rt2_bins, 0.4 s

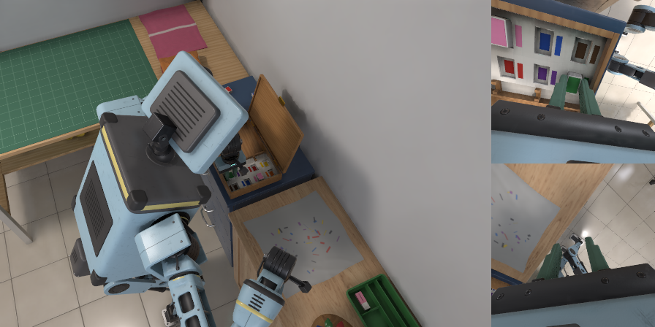R 295 -440 178, 1 0 -100, -64 -76 -1, 40. L 370 68 41, 1 0 -100, -100 0 -1, 21. Base. Camera 31 -759 1445, 25 50 -83, 91 -42 1

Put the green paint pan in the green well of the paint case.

0 128 128 128 128 128 128 162 128 128 129 128 128 128 172 128 128 128
